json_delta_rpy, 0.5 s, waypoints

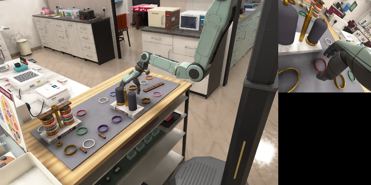R 590 22 44, 0 1 -100, 80 59 1, 76, tips 20 8 149, 27 104 150, 5 104 150, -16 104 146. Base. Camera -92 942 723, 48 -71 -51, -85 -52 -7

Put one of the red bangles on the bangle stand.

{"arm": {"position": {"x": 1.8, "y": 2.3, "z": -21.2}, "rotation": {"roll": -0.5, "pitch": 0.1, "yaw": -0.5}, "grip": 0.42, "thumb": {"thumb_x": 0.1, "thumb_y": 15.5, "thumb_z": 0.0}, "index": {"index_x": 0.0, "index_y": -14.5, "index_z": 0.0}, "middle": {"middle_x": 0.0, "middle_y": -15.4, "middle_z": -1.0}, "ring": {"ring_x": 0.0, "ring_y": -14.9, "ring_z": 0.0}}}
